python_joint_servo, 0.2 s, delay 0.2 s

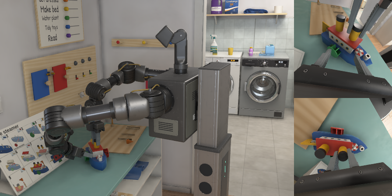R joints 98 -17 -110 70 -71 15 109, 495 99 117, 0 0 -100, -94 35 0, 27. L joints 85 41 -125 87 -9 41 -126, 525 160 69, -13 -84 -53, -99 15 0, 72. Torso joints 638. Base. Camera -526 1385 792, 46 -85 -26, -88 -48 -2
right.servo_j([1.715, -0.297, -1.912, 1.230, -1.246, 0.258, 1.903])
right.gripper.move(0.027)
left.servo_j([1.491, 0.708, -2.180, 1.512, -0.152, 0.714, -2.193])
left.gripper.move(0.072)
torso.move(0.638)
base.move(0.000, 0.000, 0.000)

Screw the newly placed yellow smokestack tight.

right.servo_j([1.672, -0.289, -1.857, 1.209, -1.303, 0.200, 2.655])
right.gripper.move(0.000)
left.servo_j([1.481, 0.704, -2.182, 1.503, -0.148, 0.714, -2.198])
torso.move(0.642)
